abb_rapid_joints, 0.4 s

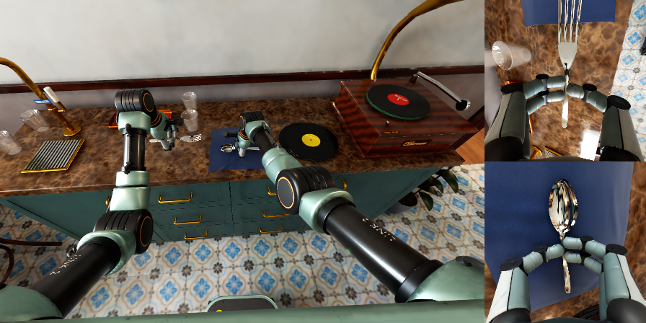R joints 54 -17 28 -5 -61 12, 721 -12 920, 35 18 -92, 93 -1 36, 0, tips 0 -11 130, 12 5 131, -12 5 131. L joints 37 3 85 9 -100 1, 663 234 1041, 37 -10 -92, -93 -1 -37, 1, tips 0 10 129, 12 -8 131, -12 -8 130. Torso joints 804. Base. Camera 131 -2 1559, 62 -2 -78, -4 -100 0
T_ROB_R: MoveAbsJ [54.3,-17.4,28.5,-5.0,-61.2,12.4], vmax, fine, tool0;
T_ROB_R: g_MoveTo 0.0;
T_ROB_R: Set_thumb [0.0,-10.8,130.1];
T_ROB_R: Set_index [11.5,5.2,130.5];
T_ROB_R: Set_middle [-11.5,5.3,130.8];
T_ROB_L: MoveAbsJ [37.5,2.8,84.7,8.6,-100.1,1.1], vmax, fine, tool0;
T_ROB_L: g_MoveTo 0.9;
T_ROB_L: Set_thumb [0.0,10.2,128.9];
T_ROB_L: Set_index [11.5,-7.5,130.8];
T_ROB_L: Set_middle [-11.5,-8.2,130.2];
Set_torso [803.6];
Set_base [0.0,0.0,0.0];

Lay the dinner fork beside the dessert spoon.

T_ROB_R: MoveAbsJ [53.0,-17.7,29.8,-6.0,-60.4,12.4], vmax, fine, tool0;
T_ROB_R: g_MoveTo 0.3;
T_ROB_R: Set_thumb [0.0,-7.7,128.8];
T_ROB_R: Set_index [11.5,2.4,128.1];
T_ROB_R: Set_middle [-11.5,4.3,130.8];
T_ROB_L: MoveAbsJ [37.5,2.8,84.6,8.6,-100.0,1.1], vmax, fine, tool0;
T_ROB_L: g_MoveTo 0.0;
T_ROB_L: Set_thumb [0.0,4.6,125.7];
T_ROB_L: Set_index [11.5,-0.7,126.5];
T_ROB_L: Set_middle [-11.5,-2.9,127.2];
Set_base [0.1,0.1,0.0];
